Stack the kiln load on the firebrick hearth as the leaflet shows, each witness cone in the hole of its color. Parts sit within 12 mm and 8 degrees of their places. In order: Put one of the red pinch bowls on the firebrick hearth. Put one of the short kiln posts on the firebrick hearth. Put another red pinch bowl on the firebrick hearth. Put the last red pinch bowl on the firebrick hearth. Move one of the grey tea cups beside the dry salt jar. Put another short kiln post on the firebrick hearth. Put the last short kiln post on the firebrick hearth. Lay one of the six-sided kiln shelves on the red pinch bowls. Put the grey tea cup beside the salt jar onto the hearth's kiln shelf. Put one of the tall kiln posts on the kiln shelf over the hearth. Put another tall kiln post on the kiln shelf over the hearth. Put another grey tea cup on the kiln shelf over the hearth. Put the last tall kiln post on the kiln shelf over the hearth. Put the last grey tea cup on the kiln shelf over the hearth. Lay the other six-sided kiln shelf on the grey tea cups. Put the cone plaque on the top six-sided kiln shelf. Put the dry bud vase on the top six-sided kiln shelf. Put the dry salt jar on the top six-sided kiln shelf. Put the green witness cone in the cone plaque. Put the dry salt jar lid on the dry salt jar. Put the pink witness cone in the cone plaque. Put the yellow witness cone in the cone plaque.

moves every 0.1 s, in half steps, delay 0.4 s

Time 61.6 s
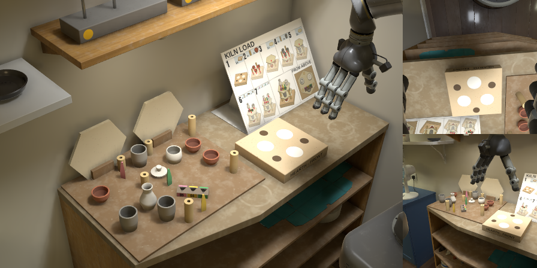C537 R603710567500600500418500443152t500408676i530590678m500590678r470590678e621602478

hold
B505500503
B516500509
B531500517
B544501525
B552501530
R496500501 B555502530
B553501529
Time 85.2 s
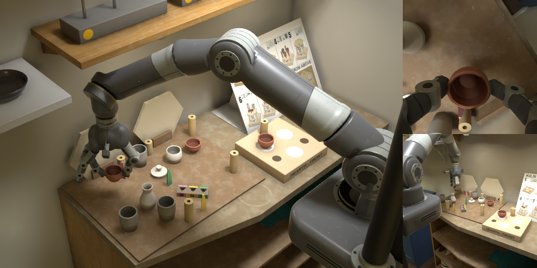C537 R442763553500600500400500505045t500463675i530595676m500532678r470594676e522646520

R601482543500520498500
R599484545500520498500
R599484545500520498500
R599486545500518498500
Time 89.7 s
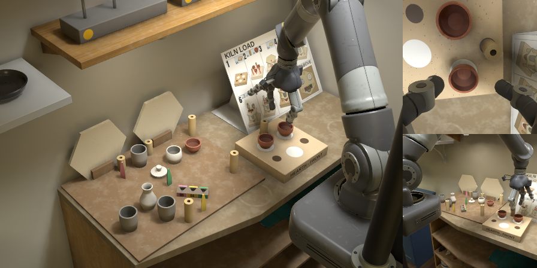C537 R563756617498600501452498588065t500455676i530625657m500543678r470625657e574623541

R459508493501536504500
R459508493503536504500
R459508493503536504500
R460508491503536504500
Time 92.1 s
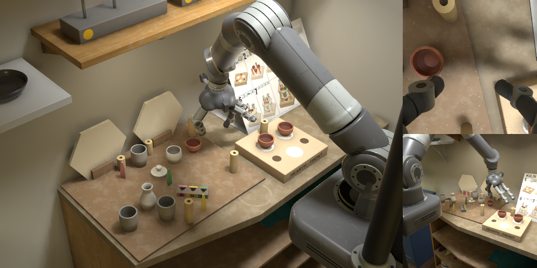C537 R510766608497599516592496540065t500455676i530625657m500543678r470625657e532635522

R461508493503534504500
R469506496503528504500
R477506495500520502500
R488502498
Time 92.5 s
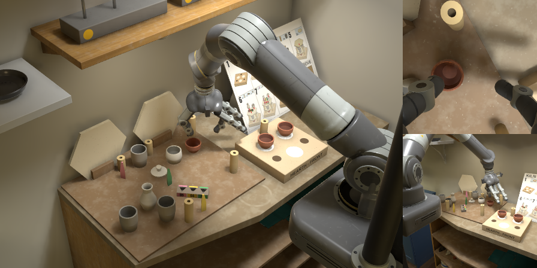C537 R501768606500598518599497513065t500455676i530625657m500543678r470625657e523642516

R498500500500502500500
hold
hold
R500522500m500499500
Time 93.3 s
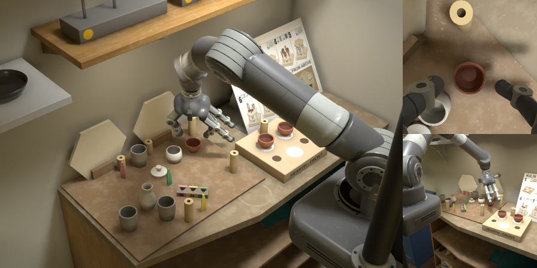C537 R494770605502598519600500490065t500455676i530625657m500543678r470625657e517649513

R500510500t500505500m500495500r500503497
Rt500505500m500495500
Rt500505500
Rt500505500m500497500
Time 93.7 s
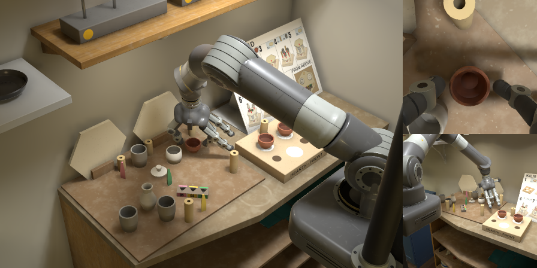C537 R494780605502598518600499490059t500457676i530624657m500539678r470620661e515655515

Rt500503500i500499501m500495499r500504497
Rt500505499i500496504m500490498r500500499
R502498500t500507498i500491507m500485496r500495504
R502482500t500508498i500491507m500487497r500492506
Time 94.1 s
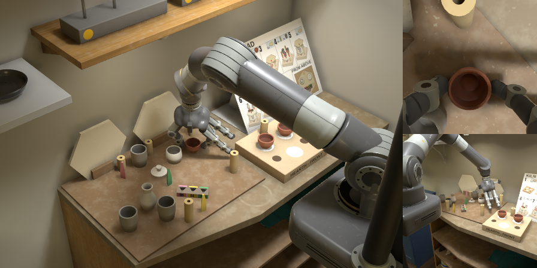C537 R494781605502598519600500490049t500462676i530625657m500535678r470620661e515655515

R500466500t500509498i500492506m500486497r500492506
R500458500i500492506r500492506
R500460500i500492505r500492505
R500476498500500500500i500492505r500492505
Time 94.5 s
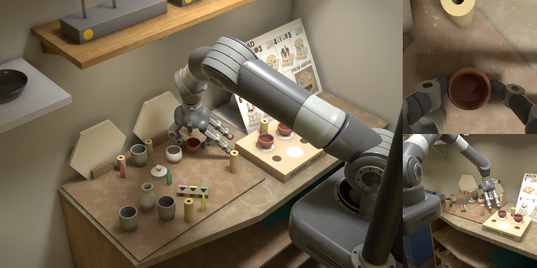C537 R494779605502598519600500490046t500463676i530617663m500533678r470617663e516654515

Ri500492505r500492505
Ri500492505r500492505
R500500502
hold
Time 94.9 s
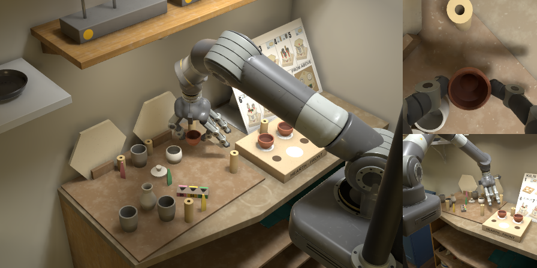C537 R494772605502598519600500490046t500463676i530607670m500532678r470607670e517649513

hold
R506478499500498500500
R520458497500496500500
R556458493500488500500
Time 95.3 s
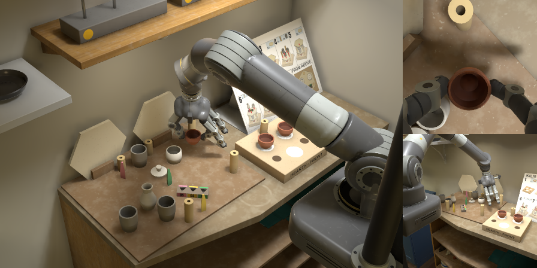C537 R494772605502598519600500490046t500463676i530600674m500532678r470600675e517649513

R589472488500480500500
R605482486500476500500
R609484485498476500500
R609484485498476498500
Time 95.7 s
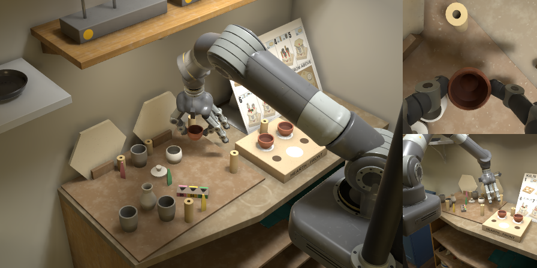C537 R500765604501598519600500495046t500463676i530600675m500532678r470599675e521642512

R609484485500476498500
R609486485500476498500
R609486485498476500500
R609484485498476500500
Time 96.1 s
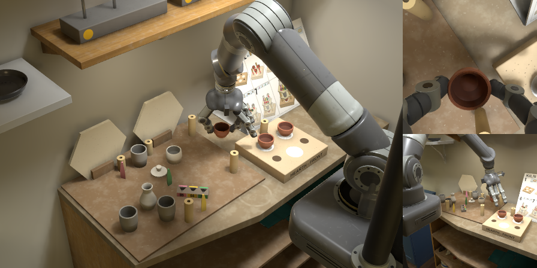C537 R523762601497598519599500513046t500463676i530600675m500532678r470599675e536628515

R609484487498476498500
R607484486500476498500
R605490486500476500500
R601510486498478498500
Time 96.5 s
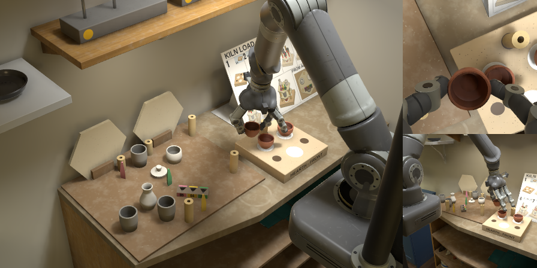C537 R544759598494598518596500530046t500463676i530600675m500532678r470599675e550619518

R587534490498482498500
R550562493498488498500
R518576498
R502564500500500500500
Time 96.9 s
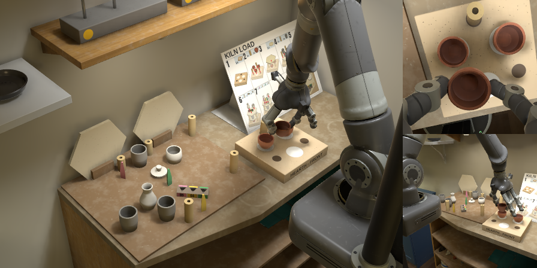C537 R568756595491598517588500547046t500463676i530600675m500532678r470599675e568612521

R500538500t500507499m500490498
R500514500t500502499m500497499
Rt500499500m500501500
Rt500498500m500502500
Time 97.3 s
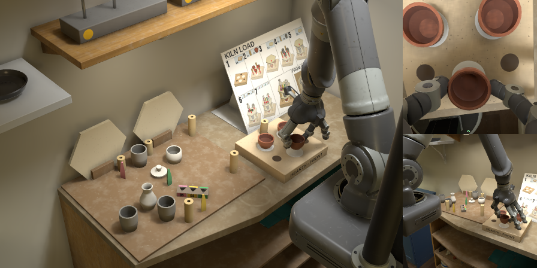C537 R577771594491598515585500553046t500463676i530600675m500532678r470599675e576618534

Rt500497500m500503500
Rt500495500m500504500
Rt500492500i500512493m500508500r500512492
Rt500495500i500515491m500507500r500519488
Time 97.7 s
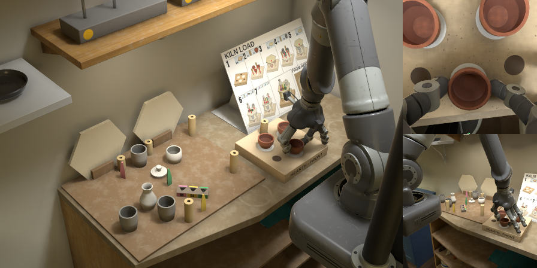C537 R577773594491598516585500553049t500462676i530600675m500534678r470599675e576619536

Ri500514491r500519487
R500496500i500509493r500513490
R500478500i500506495
R496458499i500505496m500499500r500505496
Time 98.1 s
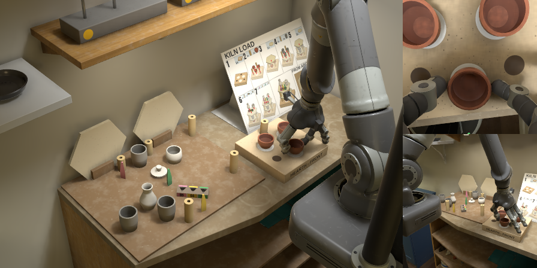C537 R577773594491598516585500553062t500455676i530609669m500541678r470609669e576619536

R471446496502504502500i500506495
R443446496503508504500r500505496
R417466495503510504500i500505496r500504496
R402490495503512504500i500505496r500503497
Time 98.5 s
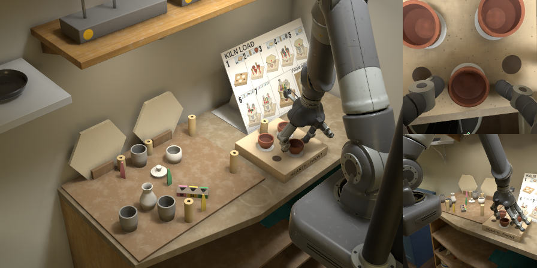C537 R577770594491598516585500553065t500455676i530615665m500543678r470618663e576618534

R396502494503514504500i500505496
R396502494503514506500i500503497
R396500494505514505500
R398500493505514505500
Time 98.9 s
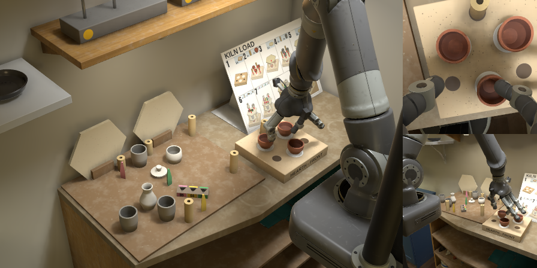C537 R560761593489598519589501546064t500455676i530621660m500542678r470623658e568613523

R398502493505514505500
R398502495505514505500
R398500495505514505500
R398500493505514505500
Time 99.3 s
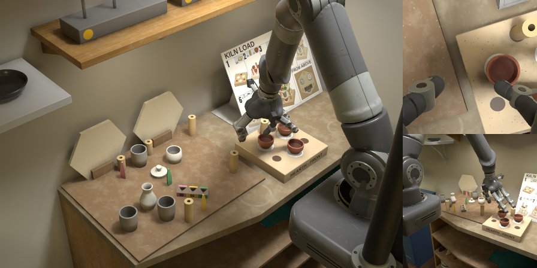C537 R537761592488597523593503536064t500455676i530624657m500542678r470625657e555616517

R396500492503514506500
R396502494503512506500
R398502495505512505500
R398502493505514505500
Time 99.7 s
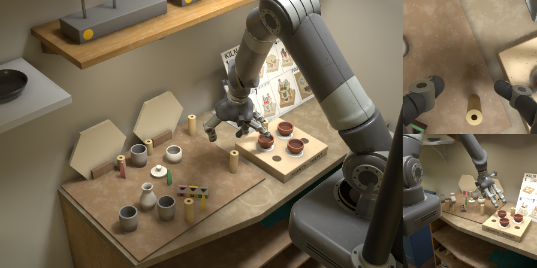C537 R515761591487595527597506525064t500455676i530624657m500542678r470625657e541621509

R398500493505514505500
R398500493505514505500
R398500495505514507500
R398502495505512507500
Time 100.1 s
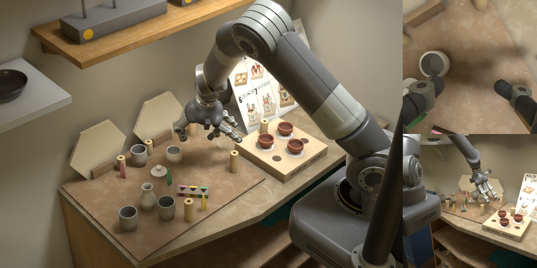C537 R495762589487594530598509517064t500455676i530624657m500542678r470625657e531627503

R400502493505512505500
R404502495505512505500
R423500496505510505500
R445500497504508503500
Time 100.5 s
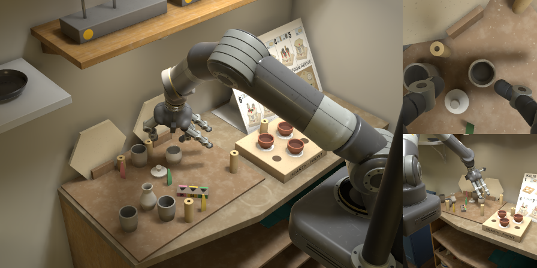C537 R470762588486593535599513505064t500455676i530624657m500542678r470625657e516642491

R471500498
R490500499500500502500
hold
hold
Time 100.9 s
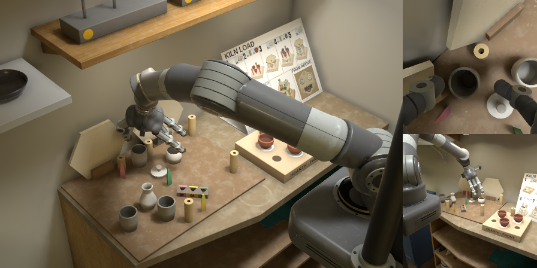C537 R453762587487592538599515498064t500455676i530624657m500542678r470625657e509652486

hold
hold
R500522500t500501500m500498500
R500544502t500505500i500497503m500493499r500497503
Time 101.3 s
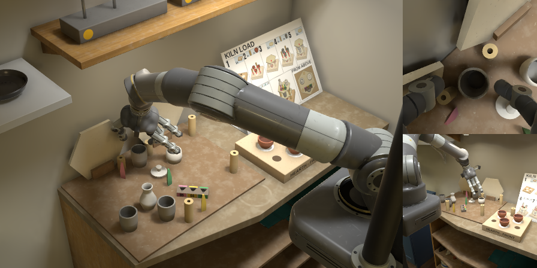C537 R451762587486591538599516497064t500455676i530624657m500542678r470625657e508655486

R500552502t500501500i500501500m500498500r500500501
R502546500t500505500i500497503m500494499r500497503
R502528500t500505500i500501499m500496500r500501499
R502510500m500496500
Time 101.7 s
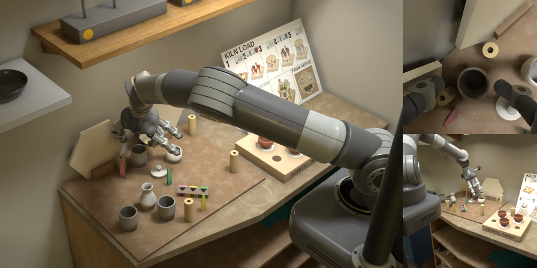C537 R451765586486591538599516497063t500455676i530624657m500541678r470625657e508656486

R500500500t500505500m500497500
Rt500501500m500500501
Rt500503499i500501499m500495499r500501499
R500498500t500506499i500497502m500490498r500497502
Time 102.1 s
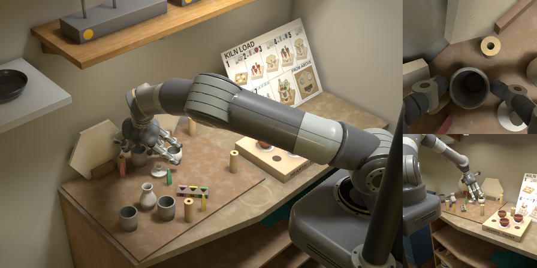C537 R451774587486591538599516497051t500461676i530623659m500535678r470623659e506660488

R500482500t500508498i500493506m500487497r500493506
R500466500i500491507r500491507
R500458500t500509498i500493505m500487497r500493505
R502462500i500494504r500495504
R500476500i500494504r500494504
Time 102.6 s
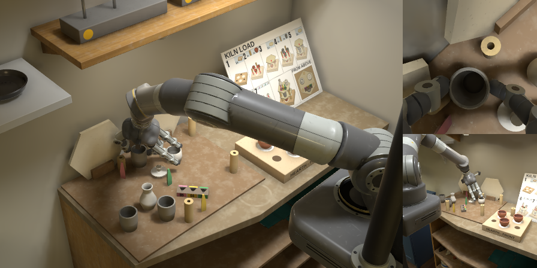C537 R451773587486591538599516497046t500463675i530619662m500532678r470619662e506660487

Ri500494504r500495503
hold
Ri500496502r500497502
R502496500r500496502
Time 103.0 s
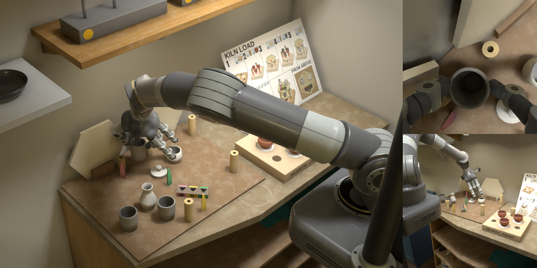C537 R451766587486591538599516497045t500464675i530611668m500532678r470611668e507656486

R506478501
R514462502i500497502
R543464508500496500500i500496502r500497501
R572478512500492498500r500496502
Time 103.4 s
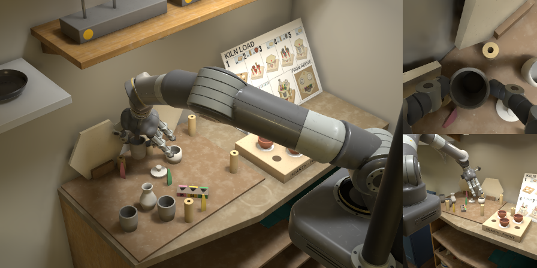C537 R451765587486591538599516497045t500464675i530605672m500532678r470606671e507656486

R591486518500490498500
R595490519498490500500i500498501r500496502
R597492517498490500500
R599494517500490498500
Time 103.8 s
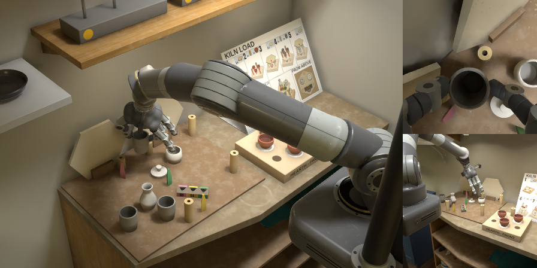C537 R458758588486591538599516499045t500464675i530600674m500532678r470600674e512647487

R597494517500490498500
R593500518498492498500
R579528516498494498500
R558556510500494498500
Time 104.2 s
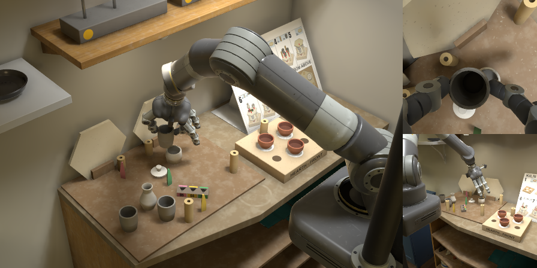C537 R478756592483591537598516507045t500464675i530598675m500532678r470596676e524632495

R529570506
R508568503
R500550500
R500530498t500506499m500490498r500499500
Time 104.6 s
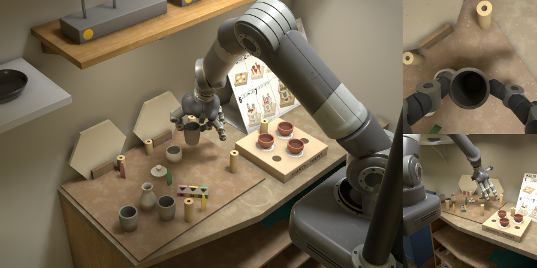C537 R497760595481592535598515513045t500464675i530597676m500532678r470596676e534626508

Rt500502500m500497500
Rt500499500m500501500r500501500
Rt500498500m500502500r500501500
Rt500497500m500503500
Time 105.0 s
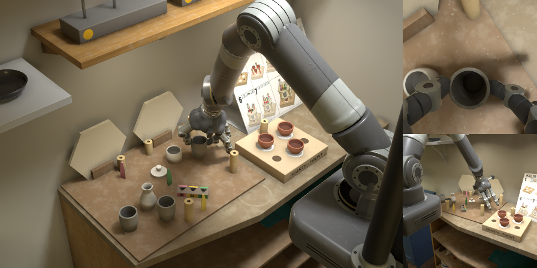C537 R499772596482592535598514514045t500464675i530597676m500532678r470596676e534630516

Rt500496500m500504500
Rt500493500i500513492m500508500r500514492
Rt500495500i500516490r500517490
Ri500516490r500516490
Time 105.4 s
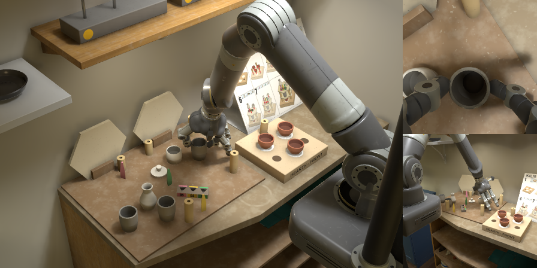C537 R499774596482592535598514514049t500462675i530597676m500534678r470596676e534630517

R500496500i500515489r500515489
R500478500i500512491r500512491
R498454500i500508493r500509493
R486432502500496498500
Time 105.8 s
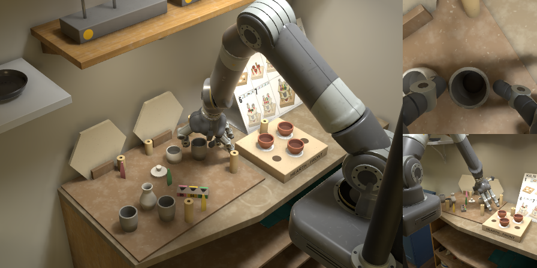C537 R499774596482592535598514514061t500457675i530610668m500541678r470609669e534630517

R468426504501492494500t500504500i500501499m500496500r500502498
R436452507504484487500t500512500m500488500
R408486508508476481500m500488500
R397512512509472479500t500502500i500503497m500496499r500501499
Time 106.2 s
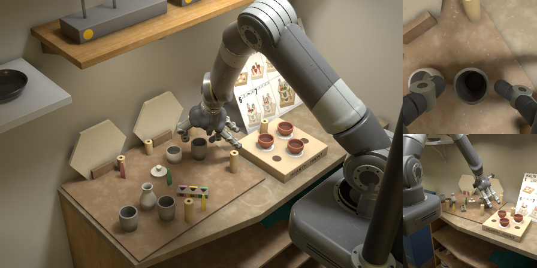C537 R499767596481592535598514514063t500456675i530623659m500542678r470624658e534628513

R399526512509474479500t500505499i500499500m500492498r500499501
R403530511508474481500t500501500i500502498m500499500r500502498
R406528509508474483500t500504499i500502498m500494499r500501499
R424524508506480487500t500502501i500506495m500501501r500503497
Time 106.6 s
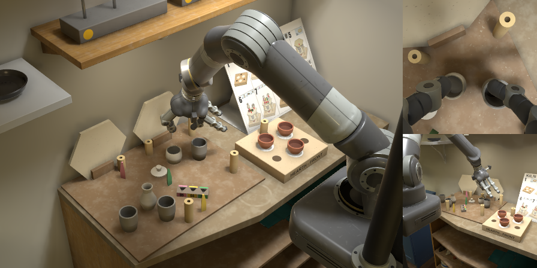C537 R484758597486592536596503528043t500465676i530622659m500532678r470623659e525632501

R444518505505486491500t500502500i500504496m500497500r500502498
R472508504503492496500t500501501i500505496m500502501r500503497
Ri500504496r500505496
hold
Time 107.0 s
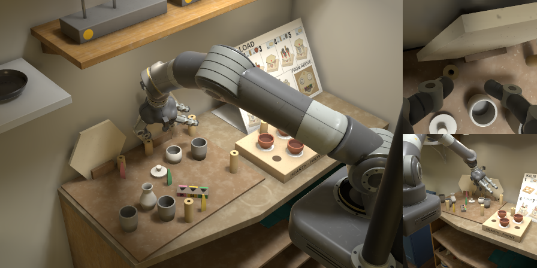C537 R461765600493592539587486547037t500468675i530620661m500528677r470621660e510654498

R500498500r500503497
R500504500i500503497
R500522500t500504499i500502498m500495499r500498501
R502542502t500502500i500503497m500498500r500501500
